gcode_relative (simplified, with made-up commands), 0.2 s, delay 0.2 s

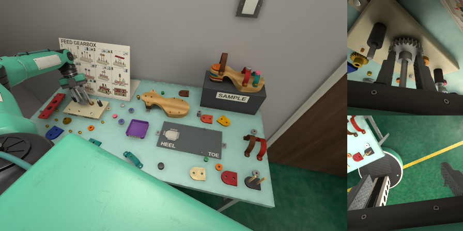R 495 -413 522, 0 0 -100, 0 -100 0, 110. L 422 736 53, -27 -32 -91, 76 -64 0, 29. Base. Head 27 52. Camera 121 35 659, 55 28 -79, 46 -89 0

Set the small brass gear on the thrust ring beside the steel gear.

T1 G91 G1 X0.1 Y0.3 Z0.1
T2 G91 G1 X-1.5 Y0.5 Z39.0 A0.0 B0.0 C0.0 S29.5
